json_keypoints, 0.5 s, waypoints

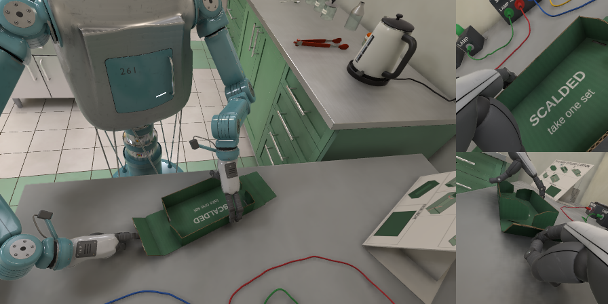R 486 -231 -10, -21 42 -88, 53 81 26, 0, tips 33 78 95, 29 110 121, 5 40 64. L 518 65 28, -8 -6 -100, -99 16 7, 96, tips 14 35 107, 21 -130 106, 4 -130 109. Base. Camera 824 -227 695, -50 46 -74, 55 82 14
{"right": {"points": [511.4, -281.6, 96.2, 481.1, -239.4, -12.4, 491.8, -223.2, -7.3], "thumb": [32.7, 78.0, 94.6], "index": [28.8, 109.6, 121.1], "middle": [5.1, 40.1, 64.2]}, "left": {"points": [527.3, 72.5, 147.4, 461.0, 74.4, 31.8, 575.3, 56.1, 24.2], "thumb": [14.4, 35.4, 106.7], "index": [21.3, -130.0, 106.2], "middle": [4.4, -130.2, 108.6]}, "base": [0.0, 0.0, 0.000]}

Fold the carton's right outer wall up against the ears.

{"right": {"points": [512.5, -260.8, 117.3, 482.4, -218.5, 8.7, 493.1, -202.3, 13.9], "thumb": [33.4, 77.6, 95.0], "index": [28.7, 109.7, 121.2], "middle": [5.1, 40.7, 63.9]}, "left": {"points": [526.5, 73.9, 142.1, 462.0, 75.7, 25.5, 576.3, 57.1, 19.7], "thumb": [13.3, 31.1, 109.5], "index": [21.4, -129.2, 107.4], "middle": [4.5, -130.3, 108.5]}}
